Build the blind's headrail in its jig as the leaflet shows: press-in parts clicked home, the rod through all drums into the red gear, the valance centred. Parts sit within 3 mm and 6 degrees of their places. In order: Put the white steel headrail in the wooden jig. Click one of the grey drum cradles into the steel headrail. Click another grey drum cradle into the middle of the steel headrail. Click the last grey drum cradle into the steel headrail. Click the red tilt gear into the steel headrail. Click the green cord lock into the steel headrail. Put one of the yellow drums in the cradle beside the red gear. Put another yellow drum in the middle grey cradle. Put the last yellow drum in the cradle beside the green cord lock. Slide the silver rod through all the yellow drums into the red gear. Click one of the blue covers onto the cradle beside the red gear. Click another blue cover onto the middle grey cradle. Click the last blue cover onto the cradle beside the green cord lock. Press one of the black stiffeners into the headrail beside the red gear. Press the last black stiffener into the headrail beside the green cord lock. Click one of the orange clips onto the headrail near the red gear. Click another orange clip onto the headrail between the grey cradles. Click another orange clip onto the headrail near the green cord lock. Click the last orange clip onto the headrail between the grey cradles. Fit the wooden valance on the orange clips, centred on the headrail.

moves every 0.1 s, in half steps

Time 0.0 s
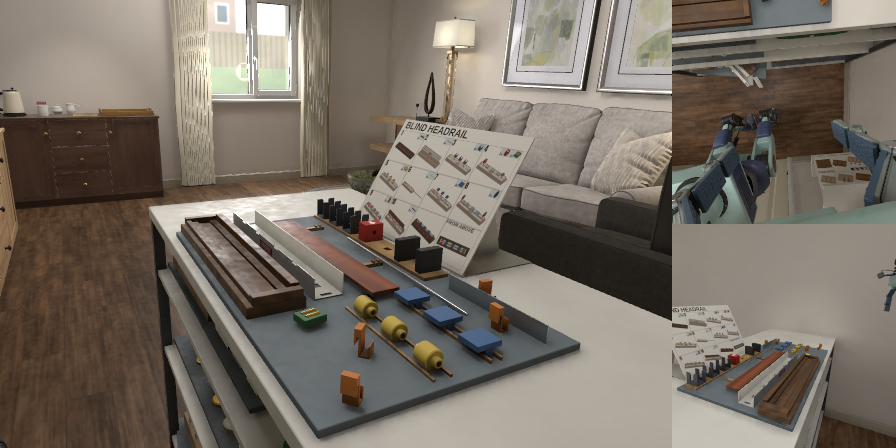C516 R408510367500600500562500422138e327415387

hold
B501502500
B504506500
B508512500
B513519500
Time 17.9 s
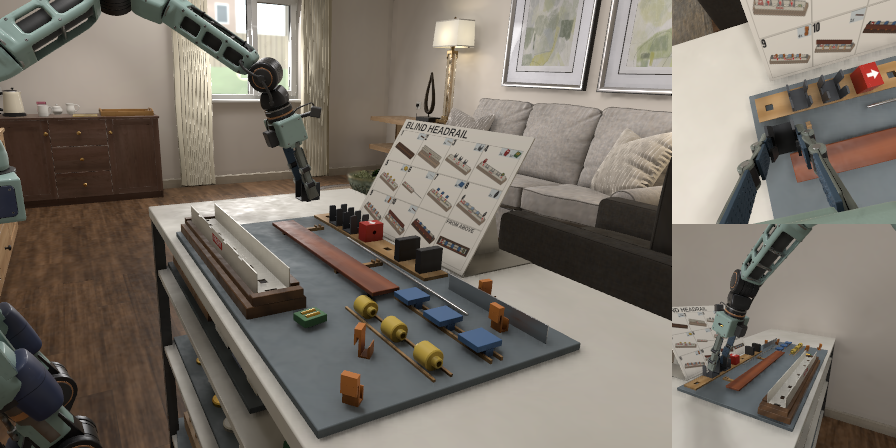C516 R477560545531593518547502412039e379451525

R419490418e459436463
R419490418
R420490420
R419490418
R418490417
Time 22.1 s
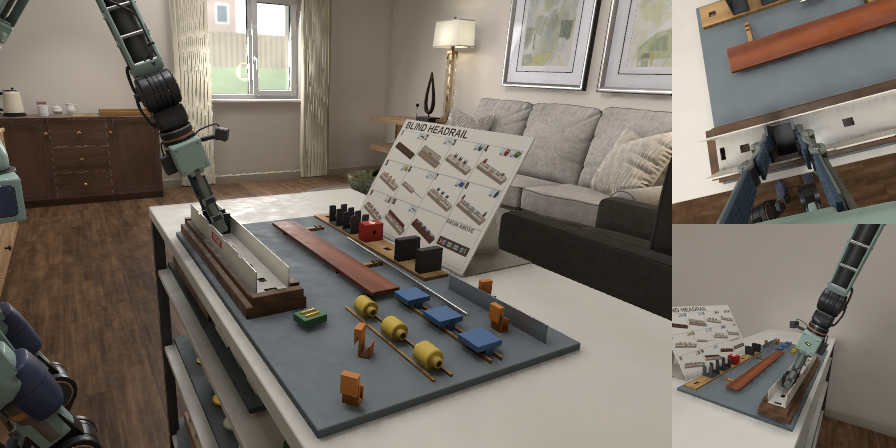C516 R434569502530594518547502412039e369427494

R500504500
R500508500497500499510
R500506500497502499507
hold
hold
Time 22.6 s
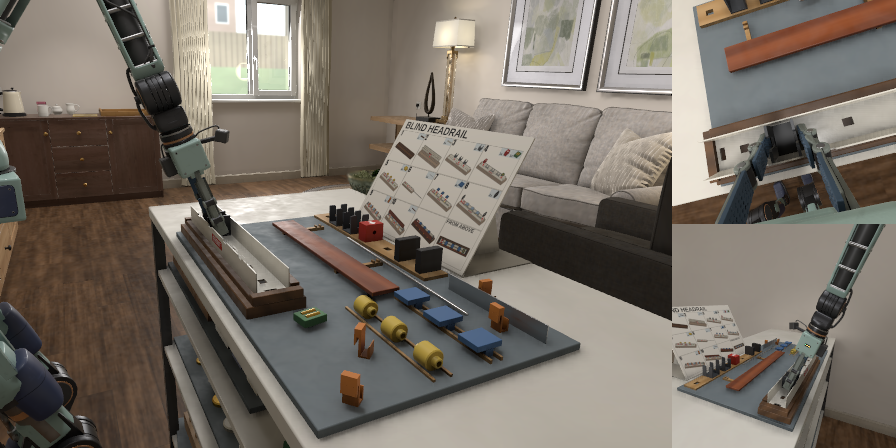C516 R434570502530594517547501412046e370428494

hold
hold
R500496500
R500478500
R500456500
R500442500
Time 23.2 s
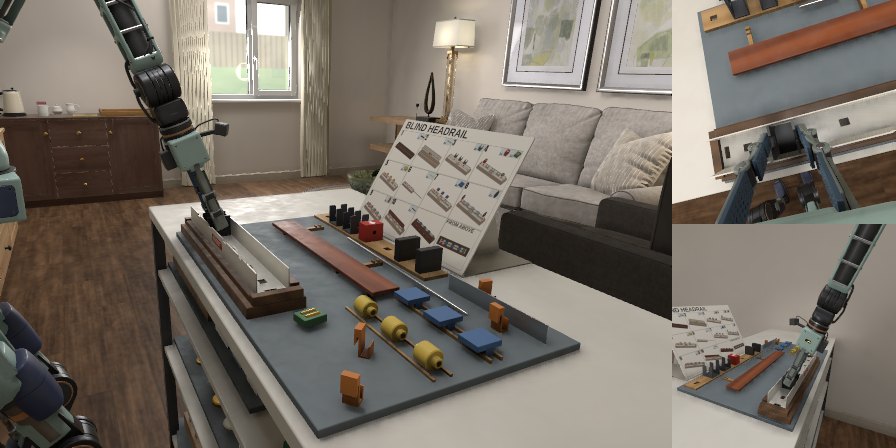C516 R434565502530594517547501412047e365426495

R506440504502500499504
R532458521
R561480538
R585496554498500501500
R597504562
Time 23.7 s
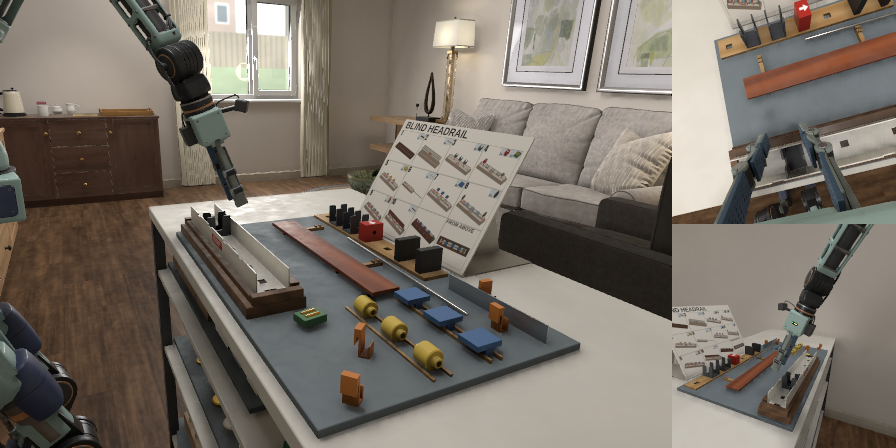C516 R446555510530594517547501412051e364427502

R600510565
R601510567e556560557
R603510566e554566553
R600510565e553568545
R603508566
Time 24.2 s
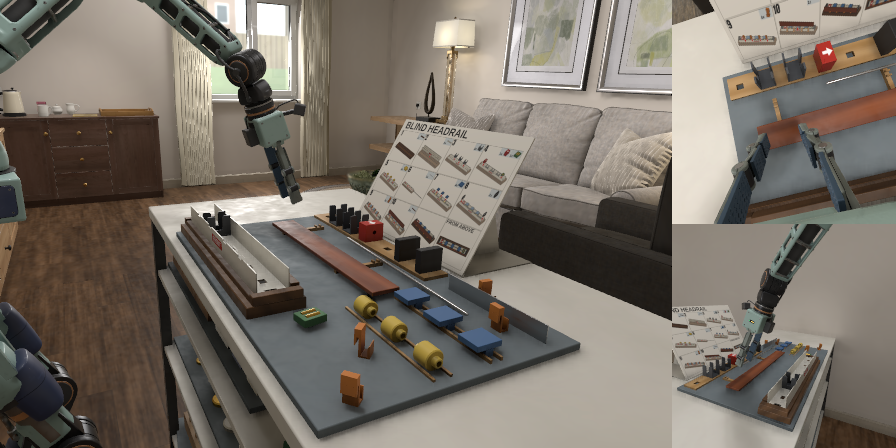C516 R473558528529594517546501411051e379444518

R601508567
R599510563
R593510559
R573514546
R547514531
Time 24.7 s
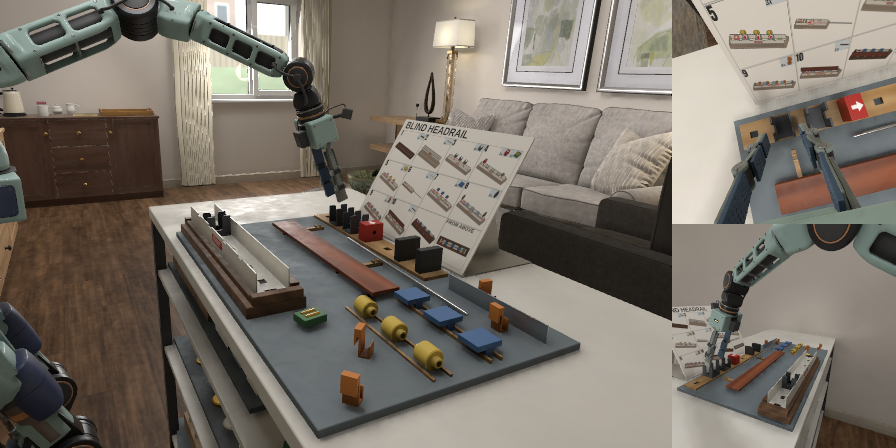C516 R497561544529594516546501411051e394467523

R525508514
hold
R502500499
R500500500500498500500
hold
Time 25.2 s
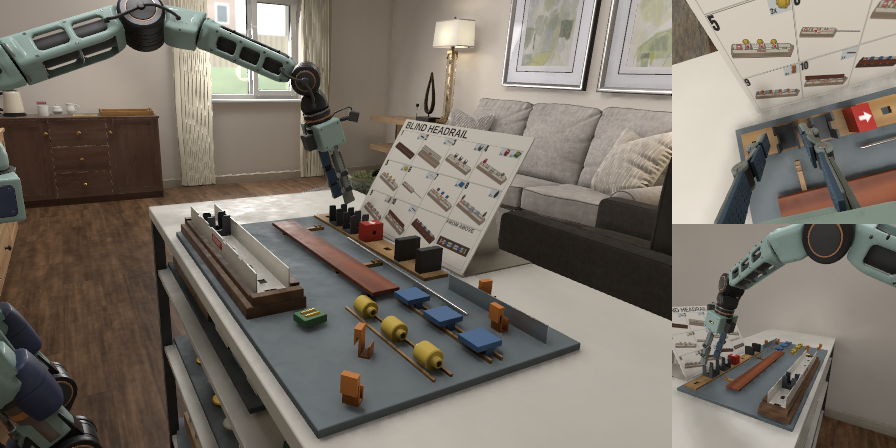C516 R500562546530594517547501412051e396471522

R501500497500500500500
hold
hold
R500518500
R500534500
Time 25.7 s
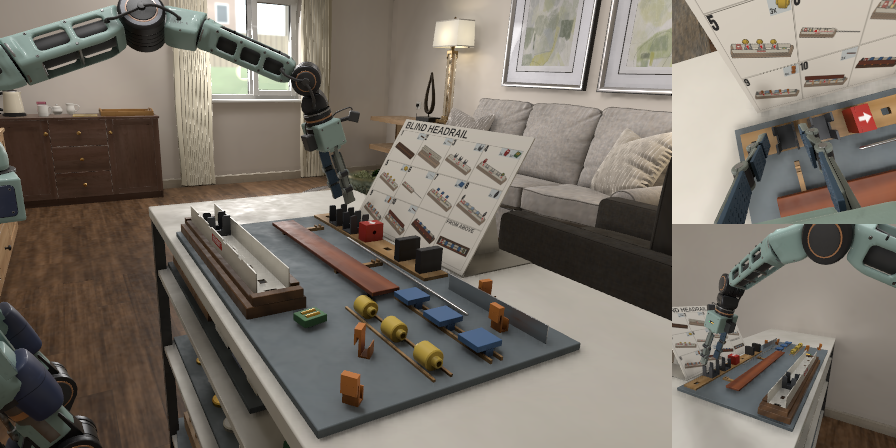C516 R500563546530594517547501412051e397471522

R500546500
R500546500e505524507
R500540500e502520506
R500532500501500497500e502514506
R500516500e503506503
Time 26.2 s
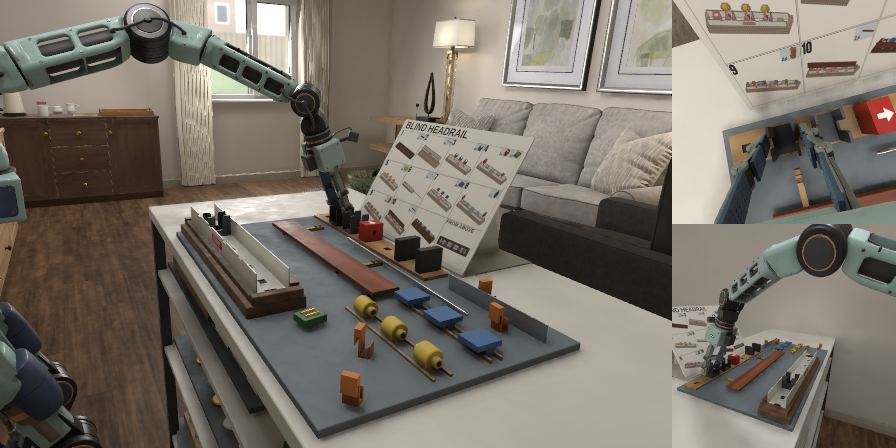C516 R501573546530594517547501412051e398477523

R500504500500500500460
R500498500500500500460
R500502500500500500460
R501500502500500500460
hold
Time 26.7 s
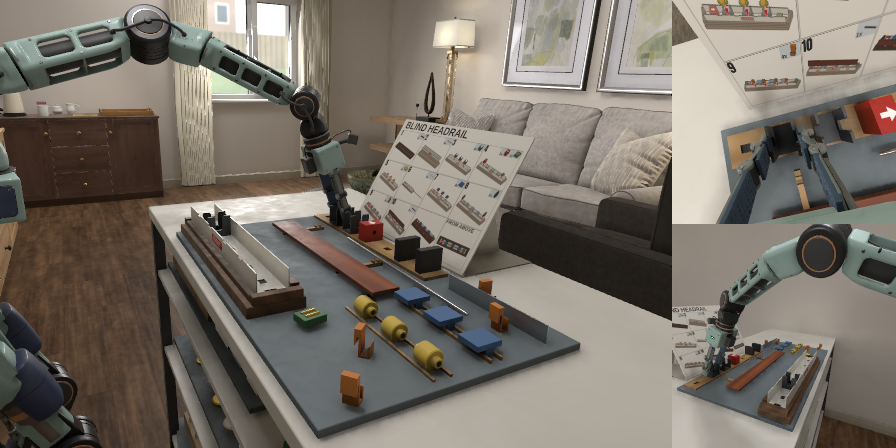C516 R500575546530594517547501412040e398477523

R500500500
hold
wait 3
R500496500
R499478498
R496456495
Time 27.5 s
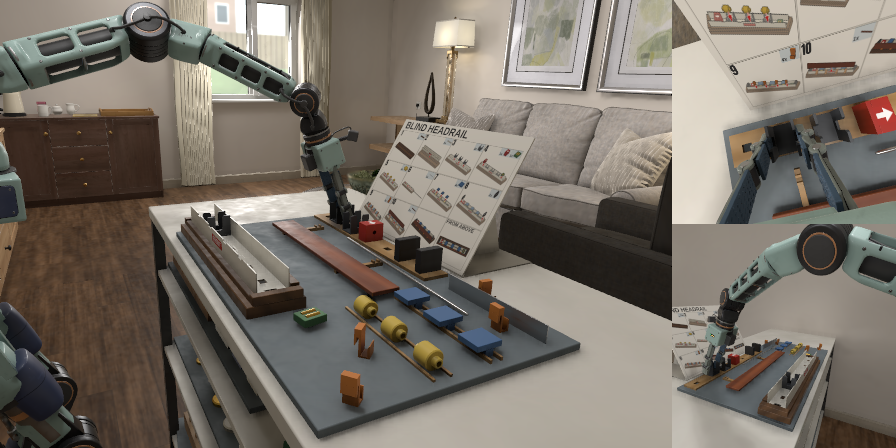C516 R500571546531594517547501412039e398476523

R484440481
R467442462
R448458437
R434476419
R427488411e464426469
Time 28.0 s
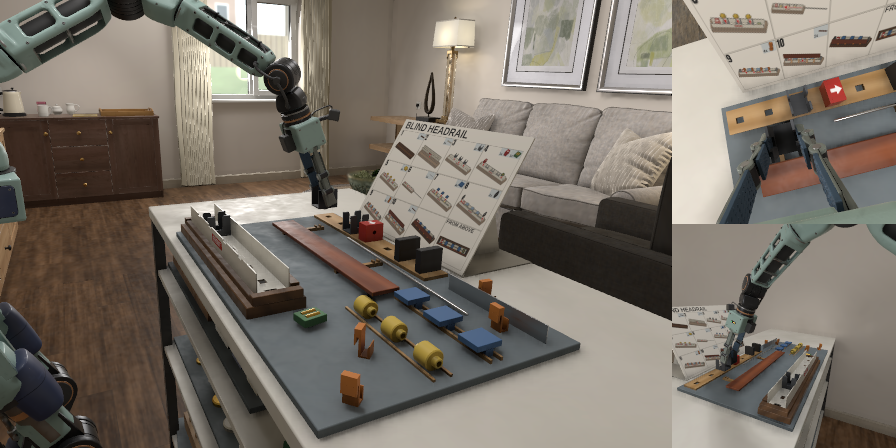C516 R488560530531593518547501412039e390456518

R426490409
R427490411
R426490409
R426490409
R426490409e468454453
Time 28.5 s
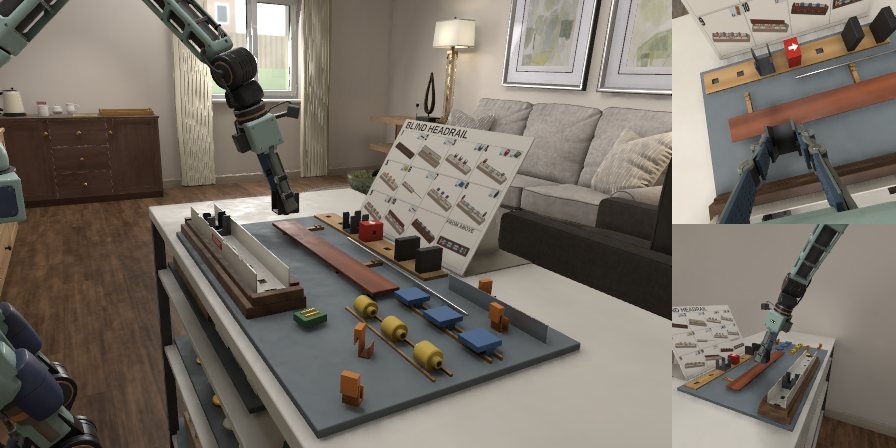C516 R467557505532593518547501412039e380438505

R426490409
R427490411
R429490410
R432494418499500503500
R452510442
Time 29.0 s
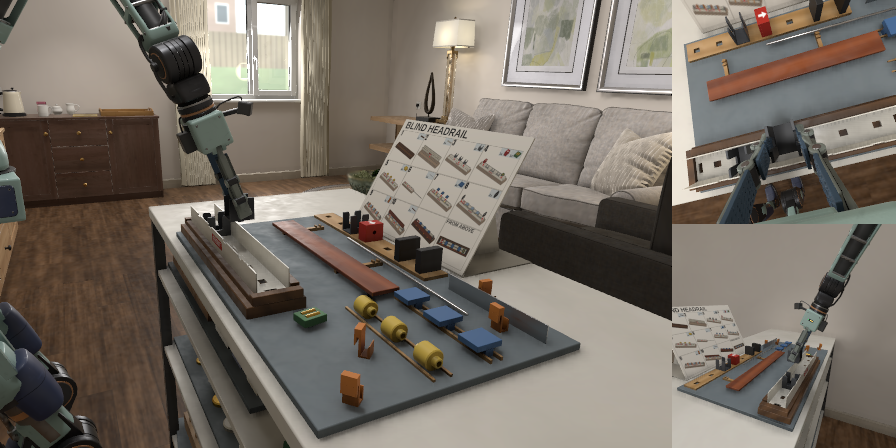C516 R448555482531593518547501412039e370427490

R475524465
R491520484
hold
hold
hold
R500500500
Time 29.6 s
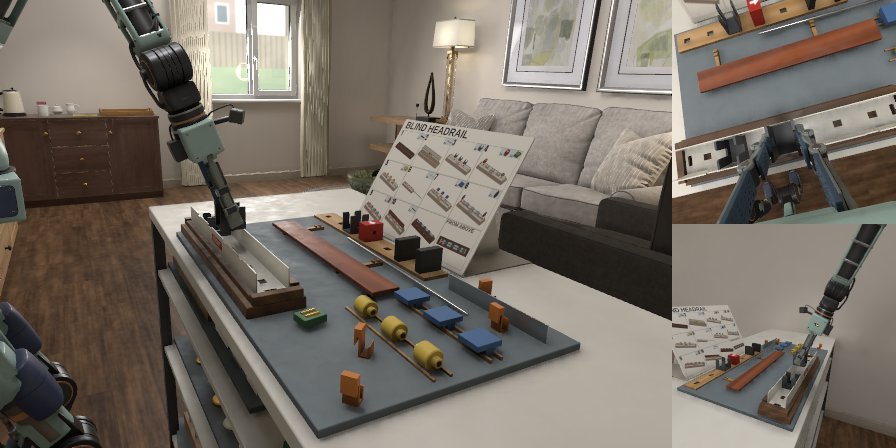C516 R446558479531594517547501412039e371427488

hold
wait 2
R500518500
R500536500
R500542500e529518497
R500536500e527516498
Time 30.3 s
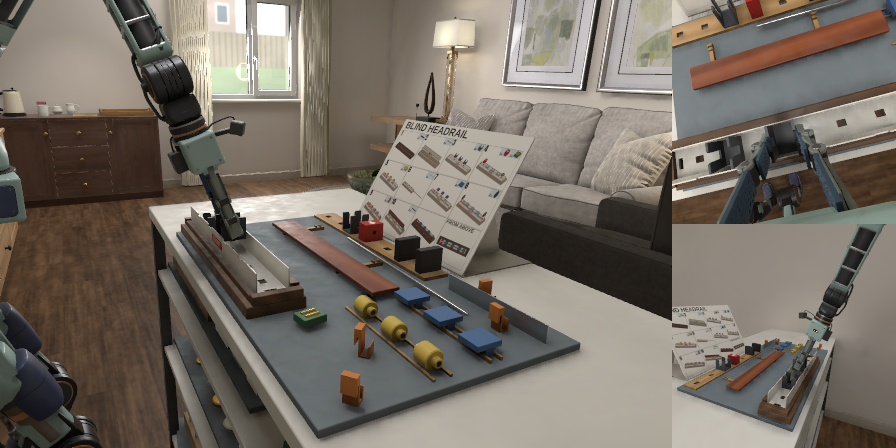C516 R446564479531594517547501412039e375430487

R498528501e520512496
R499520498e513510495
R500516500e511508495
R500516500e511508495
R498520501e514510497
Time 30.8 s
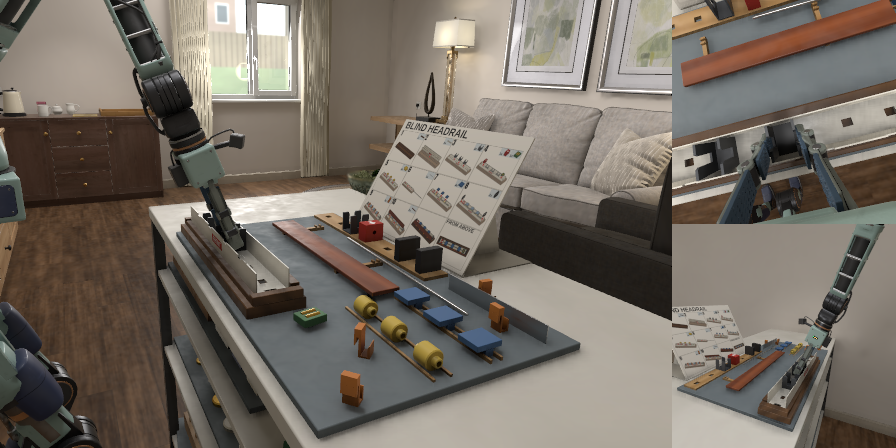C516 R446569479531593518547501412039e379432486

R498526501
hold
hold
R500516500
R500508500
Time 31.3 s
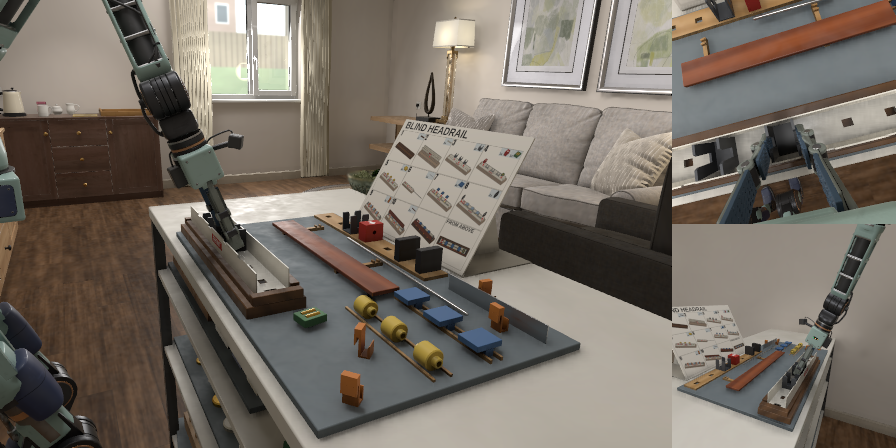C516 R446569479532593518547501412039e379432485

R500500500
R500494500
R500492500
hold
hold
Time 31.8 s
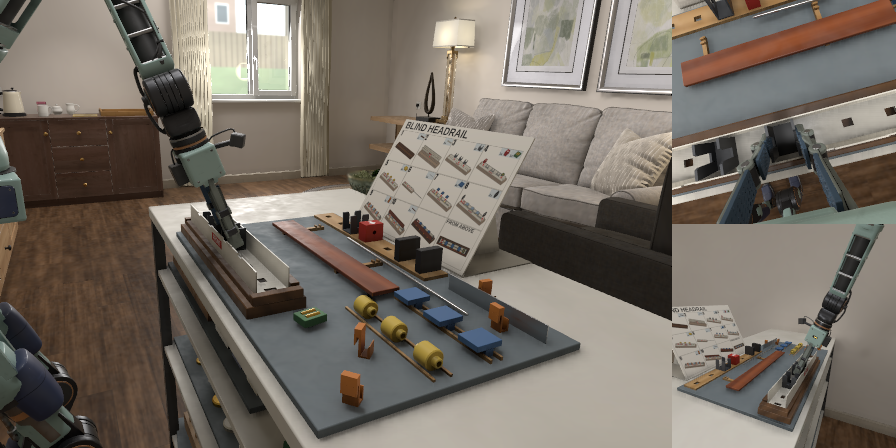C516 R446569479531594517547501412039e378432487

hold
hold
R500502500
R498506501500500500510
R499504498500500500507
hold
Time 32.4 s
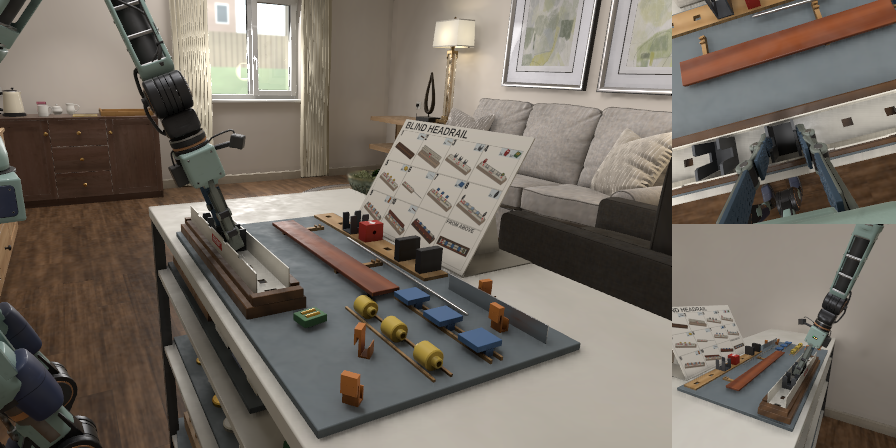C516 R446569479531594517547501412042e379432486

hold
hold
hold
R500496500
R500478500
R501456502
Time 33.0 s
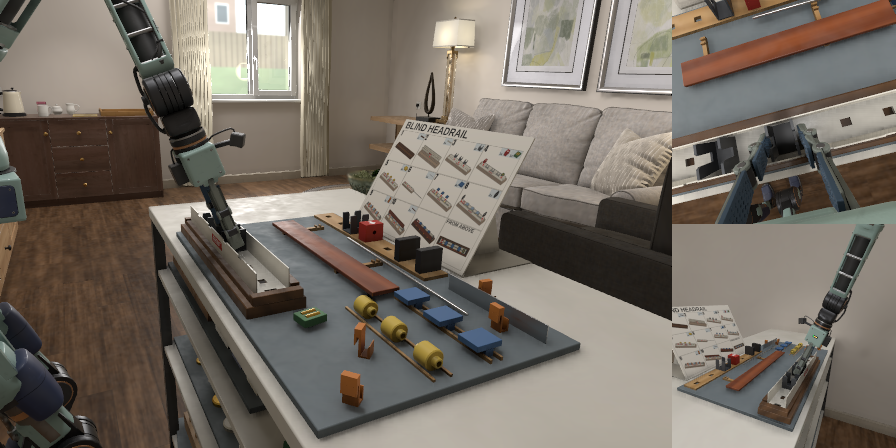C516 R446567479531594517547501412047e377431487

R501442502
R507442506500500500504
R533460528
R564486552
R586502567
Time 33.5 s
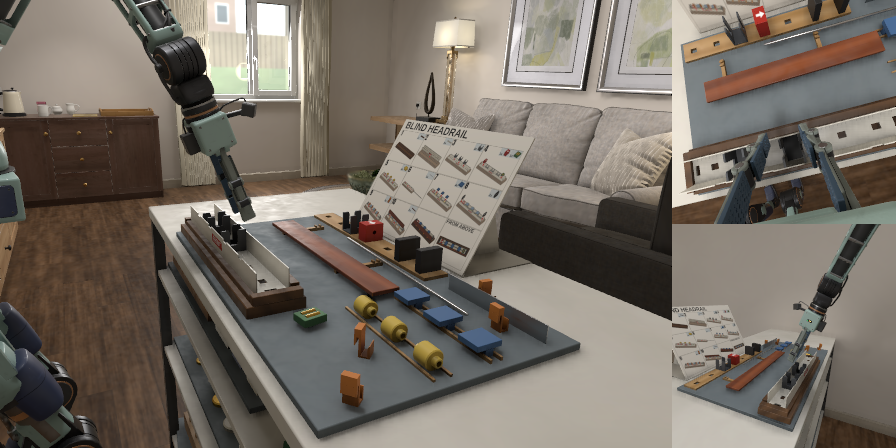C516 R453555485531594517547501412051e373429492

R591506575
R592508577e546550555
R594508576e546556555
R595508578e546560548
R594508576e544564540
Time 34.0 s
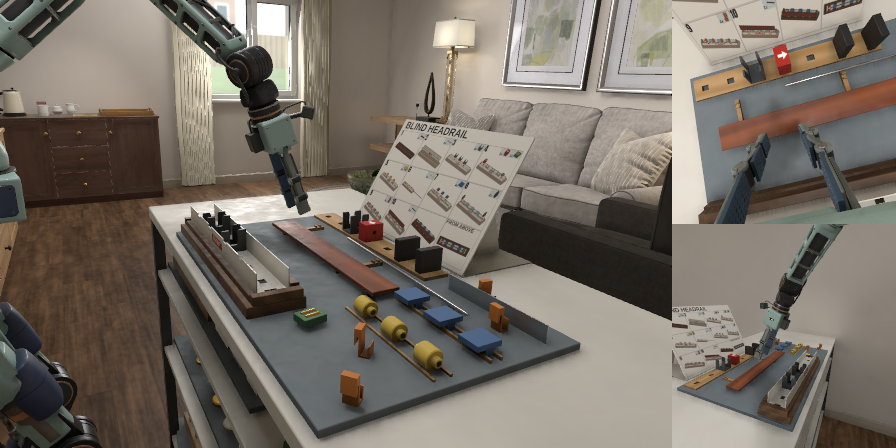C516 R478557506529594517547501412051e386444506

R594510576e547570535
R593510574e546576529
R591508575e548584522
R584508569e547588513
R565512553
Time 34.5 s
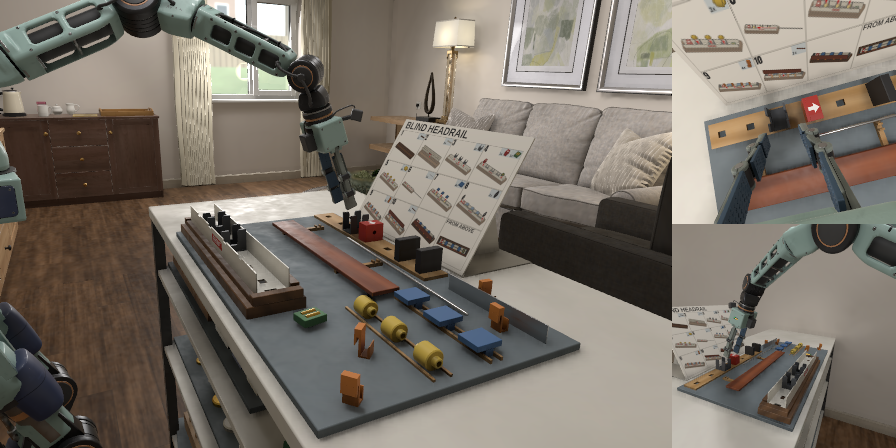C516 R501559525529594516547501412051e399467514

R543514532
R523508514
hold
hold
hold
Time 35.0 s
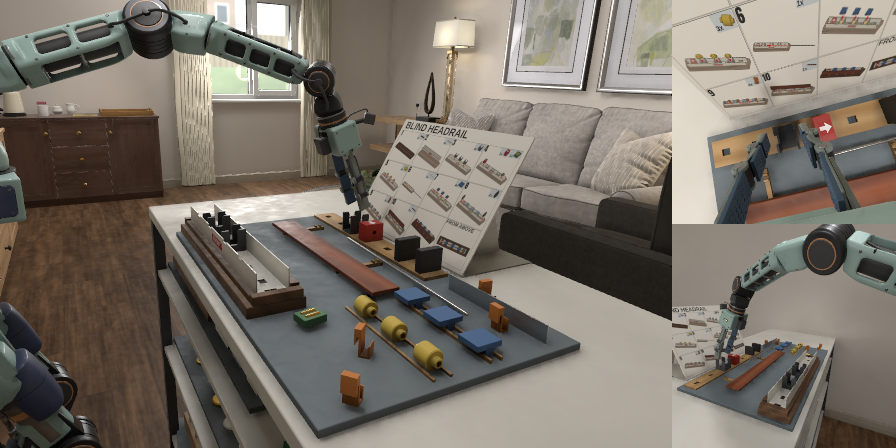C516 R508562531530594517547501412051e403474514

hold
R500518500
R500534500
R501546497
R502546499
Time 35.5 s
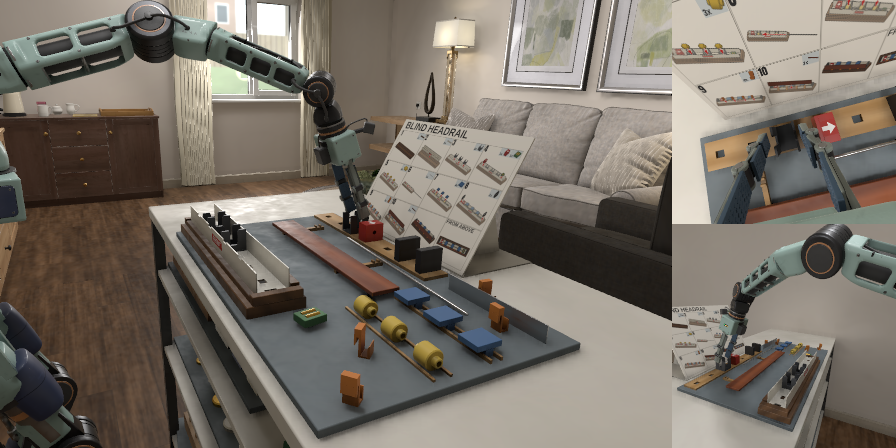C516 R509568531530594517547501412051e404477514

R500540500
R500530500
R500514500
R500504500500500500460
R498502501500500500460
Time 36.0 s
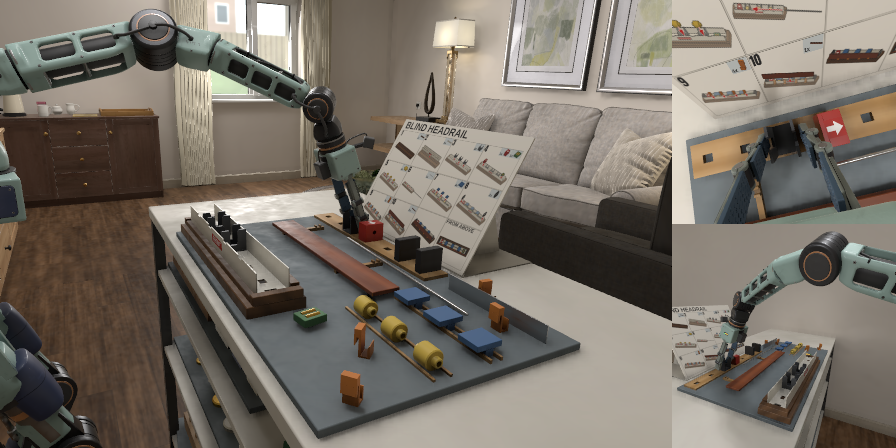C516 R509575531530594517547501412051e405480514

R500500500500500500460
R500500500500500500460
R500500500500500500490
R500500500500500500490
R500500500500500500490
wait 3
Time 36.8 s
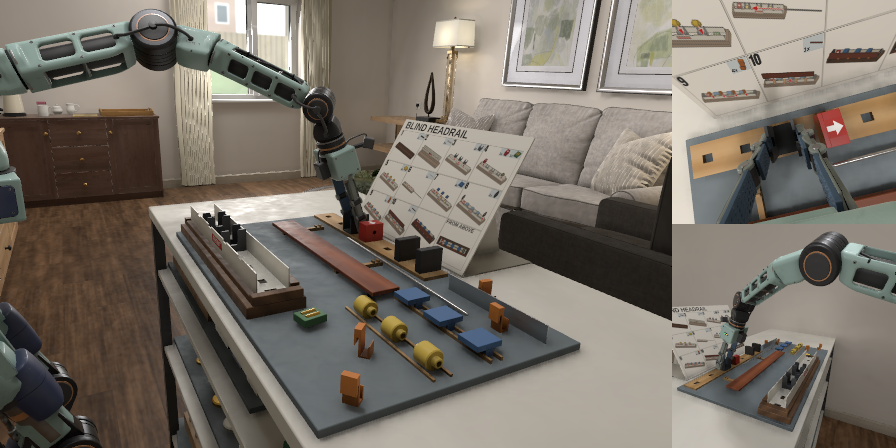C516 R509575531530594517547501411039e405480514

R500496500
R500476500
R496452495
R484440476
R468442453
